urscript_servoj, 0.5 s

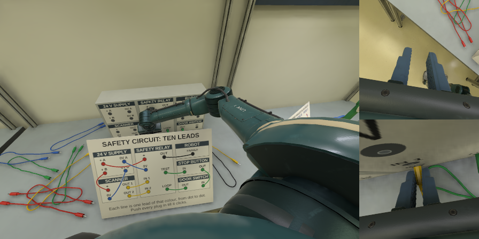R joints 76 32 -103 76 52 -62 86, 603 -232 55, 43 -21 -88, -44 -90 0, 11. L joints 128 101 -93 128 94 -98 28, 335 419 374, 44 0 -90, 0 -100 0, 25. Torso joints 500. Base. Head -37 40. Camera 95 -50 588, 62 -46 -64, -60 -80 0
servoj([1.3257, 0.5621, -1.8005, 1.3336, 0.9054, -1.0862, 1.5090]) # right
rq_move(230) # right
servoj([2.2348, 1.7546, -1.6237, 2.2315, 1.6324, -1.7185, 0.4807]) # left
rq_move(198) # left
set_torso([0.500])
set_base([0.000, 0.000, 0.0000])
set_head([-0.6392, 0.6986])

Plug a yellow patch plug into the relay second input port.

servoj([1.3259, 0.5741, -1.8017, 1.3681, 0.8607, -1.0950, 1.5469]) # right
rq_move(205) # right
servoj([2.2354, 1.7570, -1.6228, 2.2325, 1.6330, -1.7193, 0.4794]) # left
set_base([0.001, 0.000, 0.0002])
